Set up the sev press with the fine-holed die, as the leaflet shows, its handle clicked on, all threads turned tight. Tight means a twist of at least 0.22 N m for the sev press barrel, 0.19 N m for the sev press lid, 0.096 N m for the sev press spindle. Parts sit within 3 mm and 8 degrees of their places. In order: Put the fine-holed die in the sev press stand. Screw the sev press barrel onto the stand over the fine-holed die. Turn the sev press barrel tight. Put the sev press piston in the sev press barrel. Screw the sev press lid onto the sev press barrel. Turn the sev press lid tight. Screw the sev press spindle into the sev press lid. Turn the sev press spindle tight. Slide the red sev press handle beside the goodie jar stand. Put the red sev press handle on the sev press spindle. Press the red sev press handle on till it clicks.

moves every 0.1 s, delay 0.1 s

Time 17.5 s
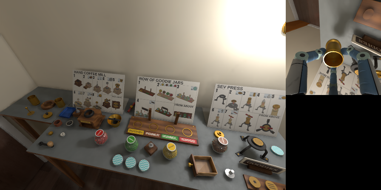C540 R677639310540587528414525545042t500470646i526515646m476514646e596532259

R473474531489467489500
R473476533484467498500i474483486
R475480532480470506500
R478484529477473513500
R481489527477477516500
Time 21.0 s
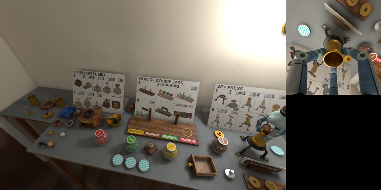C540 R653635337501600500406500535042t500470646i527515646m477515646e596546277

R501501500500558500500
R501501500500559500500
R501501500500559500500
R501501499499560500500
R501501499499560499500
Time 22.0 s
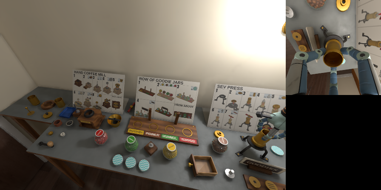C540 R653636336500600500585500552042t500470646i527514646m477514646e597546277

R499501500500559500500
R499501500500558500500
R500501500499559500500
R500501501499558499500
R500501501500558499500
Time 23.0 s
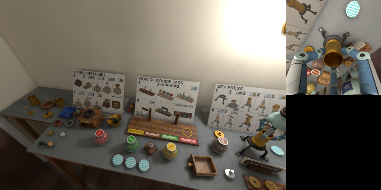C540 R653636336500600501486501401042t500470646i526514646m477514646e596545277

R501501501499534500500
hold
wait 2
Rt500511497i485492495m513492495
R501501500500499500500t500499500i499500500m501500500
R501501500500494500500t500498500i502501500m498501500
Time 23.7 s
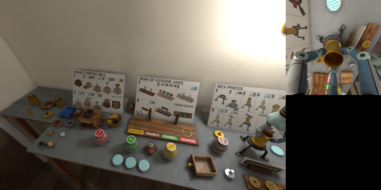C540 R653636337500600500448500415043t500470646i527515646m476515646e596546277

R501501500500486500500t500496500i503501500m497502500
R502500500500470500500t500496500i504501500m497502500
R502499500500455500500t500497500
R501499500500448500500t500499500
R500499500500447501500t500501500
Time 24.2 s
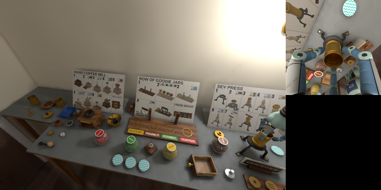C540 R653636337501600500499500400053t500464646i531517647m472517647e596546277

R500500500500447501500
R500500500501446501500t500499500i500501500m497501500
R500500500501447501500
R500500500500447500500i501501500m497501500
R500500500500447500500t500499501
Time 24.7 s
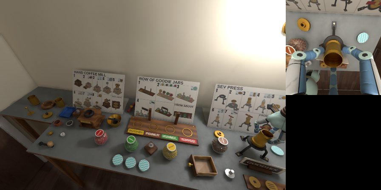C540 R653636337500600500584500446056t500464646i531518647m469518647e597546277

R500500500500447500500
R500500500500447500500
R500500500500447501500
R500500500500447501500
R500500500500446500500
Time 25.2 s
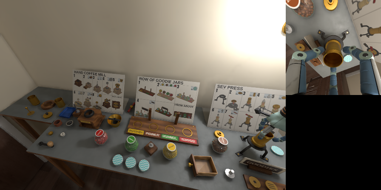C540 R653636337500600500590500543057t500463647i532518647m468518647e596546277

R500500500500446500500
R500500500500448501500
R500500500500446501500
R500500500500447500500t500506500i496498500m505497500
R500500500500447500500
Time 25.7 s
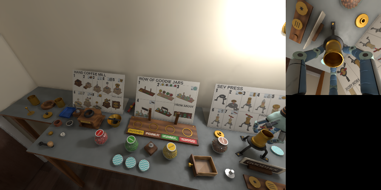C540 R653636337500600500510500599057t500463647i532518647m469518647e596546277

R500500500500450500500t500506500i496498500
R500500500500460500500t500506500i496498500m505497500
R500500500500475500500t500501500i496498500m505497500
R500500500500487500500t500502499i499500499m502499499
Rt500510496i490493496m512494495
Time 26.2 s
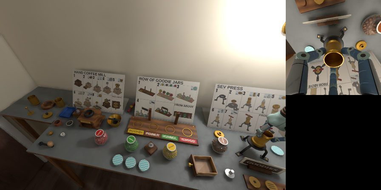C540 R653636337500600500442500582046t500469647i527516647m473515647e596546277

Rt500519493i480487491m522489490
Rt500524490i473483486m528486485
R499499500500504500500
R499500500500523500500
R499500500500543500500
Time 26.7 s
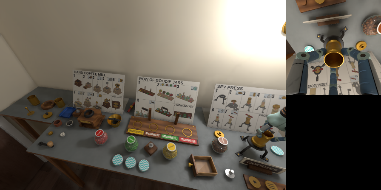C540 R653636337500600500446500584043t500471646i526516646m475514646e596546277

R499500500500552500500m526486486
R499500500500553500500
R500500500500555499500
R500500501500555499500
R499500501500553500500
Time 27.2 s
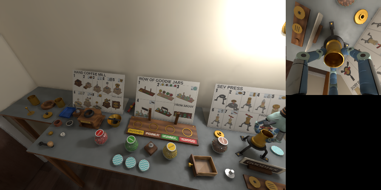C540 R653637336501600500541500591043t500471646i527516646m475514646e596546277

R500500501500554500500
R500500501500554499500i475483487
R500500501500554499500
R500500501500554499500
R501500501500553499500
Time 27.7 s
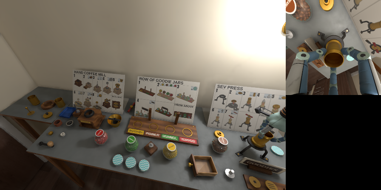C540 R653637336500600500599500513043t500471646i527515646m475514646e597546277

R501500501500554499500
R501500501500553499500
R501500501500555500500
R501500501500553500500
R501500500499542499500
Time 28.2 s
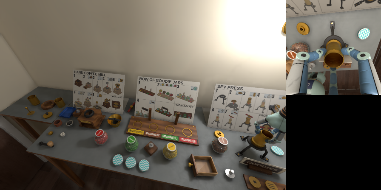C540 R653637337500600501563501422043t500471646i527515646m475514646e597546277

R501499500499532499500
R502499500500527500500m525484487
R502500500500526500500i472486487m523482487
R502500500500527500500i472488487m522480487
R502499500500525499500
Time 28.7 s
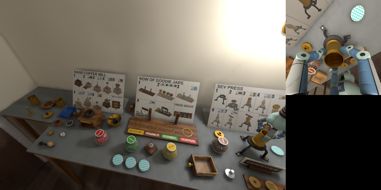C540 R653637337500600500509500400043t500472646i529511646m478518646e597546277

R502499499499520499500i470491487m521478487
R501499499499513500500i469493487m521477487
R501499499500510500500i469494487m520476487
R502499499500510500500
R500500500500497500500i468495487m519475486
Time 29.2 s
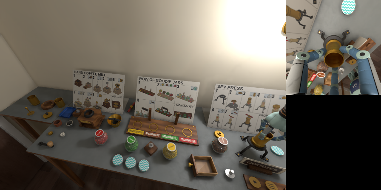C540 R653637337500600500481500402043t500472646i529510646m478518646e596546277

Ri467497487m519474486
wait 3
R500499499t500513495i481494493m515488493
Rt500502499i496500499m503497499
Rt500498500i501501500m499501500
R500500499t500497500i503502500m497501500
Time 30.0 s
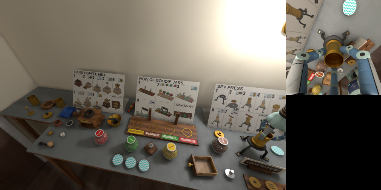C540 R653637337500600500486500401045t500471646i529511646m475518646e596546277

Rt500492500i506505500m493503500
Rt500491500i506508500m491503500
Ri503506500m493502500
Rt500497500i500504500m497500500
Rm499499500
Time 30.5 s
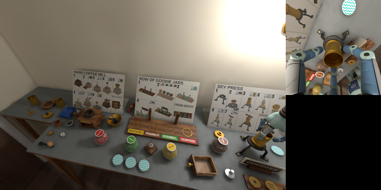C540 R653637337500600500485500401063t500460646i535518646m466520646e596546277

Rt500501500
hold
R499500501
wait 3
R500489500
R499478499500499499500
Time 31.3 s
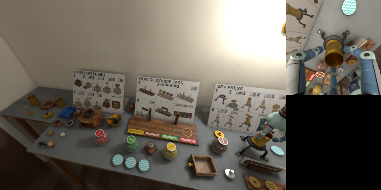C540 R653637337500600500485500401062t500461646i534519646m466520646e596546277

R492469494504492496500
R483468489508483492500t500506500i495498500m505497500
R474479483512477486500t500512500i490495500m510494500
R466497478514474481500t500512500i490495500m510494500
R463509475512471479500t500512500i490495500m510494500
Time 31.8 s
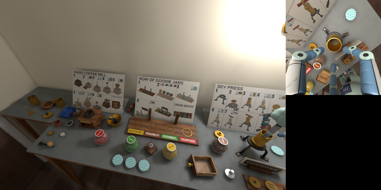C540 R646624333512598513508512401053t500467647i530517646m470517647e584530266

R462516474507468480500t500505500i491495500m509495500
R463521474500465484500t500505500i497498500m504498500
R463524475492463487500i496498500m504498500
R465526477486464492500t500503499i498498499m503498499
R466528478482464497500t500508497i489494496m511493495
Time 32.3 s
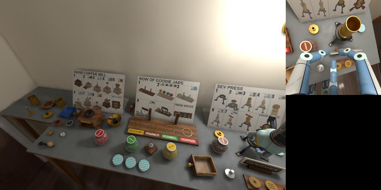C540 R627632320528590534568507427029t500478647i520512646m481511647e567517251

R470527481479467504500t500502499i498499499m503498499
R473526484477470509500t500506498i493496497m507496497
R477526486479475511500t500496502i504502503m495503503
R481525488483480510500
R486523491489484507500
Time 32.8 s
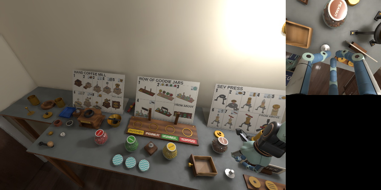C540 R610647309507599510597495478014t500484645i513508644m488507644e570520257

R492519495495489504500
R496511497i501500500m499501500
hold
R500500499500500500500
hold
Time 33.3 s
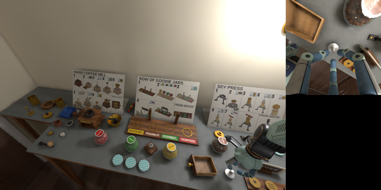C540 R606655306500600500600500496025t500480647i518510647m483510647e574524264

R500500500
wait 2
R500504500500499500500
R501509499
R501514498500499500500
R501515498t500505500i495498500m504498500
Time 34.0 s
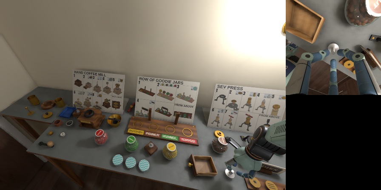C540 R606658305500600500600500497025t500480647i518510647m482510647e575525265

R500513499
R500510500t500505500i495497500m504497500
R500506500t500505500i495497500m504497500
Rt500505500i495497500m504497500
Rt500505500i495497500m501500500
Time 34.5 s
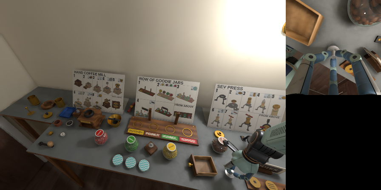C540 R606664305500600500600500498012t500486647i512507647m487507647e577528268

Rt500502499i497498498m503498498
Rt500507496i491495494m510494494
Rt500509494i488493491m514492492
R500499500500499500500t500509495i488493493m513493493
R500490500500498500500
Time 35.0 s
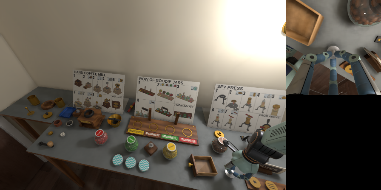C540 R606664305500600500600500498009t500488646i510506646m488507646e577528268

R501479501502497499500i489494494
R503467502507492495500
R506459504512486490500t500509496i488494493m513492493
R512458507517483484500t500510495i486493492m514491492
R517462511519482481500t500512494i485492491m516491491
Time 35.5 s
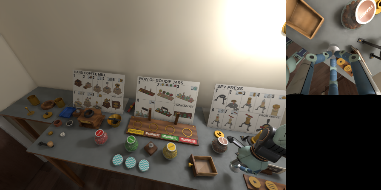C540 R608648307510598514598488513009t500488646i510506646m488507646e570520257

R521465515514481481500i484492490m516490490
R525467517509480481500
R529468520503478483500
R535466523496474484500
R538470525489474490500
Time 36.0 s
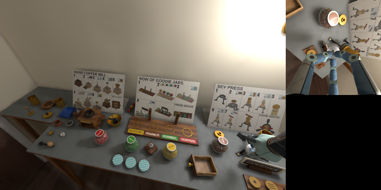C540 R623628317530587540577453544008t500488646i510505646m488506646e562514245

R540474527482476497500
R541479528477477504500
R539485526476481510500
R536490525478483513500
R532495523482486512500
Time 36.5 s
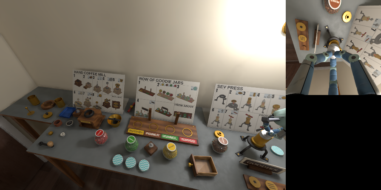C540 R643616330512598515549481585008t500488646i510505646m488506646e577523259

R526501517488489509500
R517508511494493504500
R508508506498496502500
R502504503
hold
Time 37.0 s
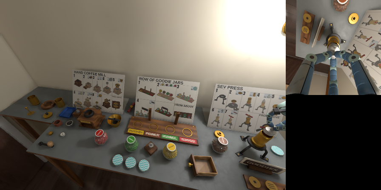C540 R653618337499600500536501593008t500488646i510505646m488506646e594542275

R500500500500500499500
hold
hold
R500501500
R501504500
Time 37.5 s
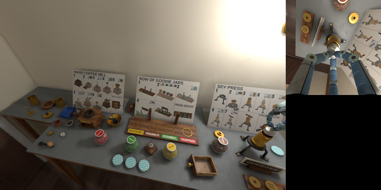C540 R653619337500600500536500593008t500488646i510505646m488506646e594542275

R501506500
R501507500
R500506500
R500504500
R500502500
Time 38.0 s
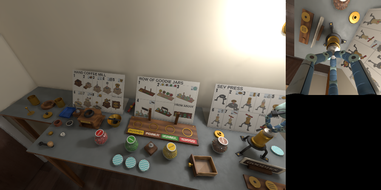C540 R653622337500600500536500593008t500488646i510505646m488506646e595543275

hold
hold
R500505500
R500510500
R500515500i485493491
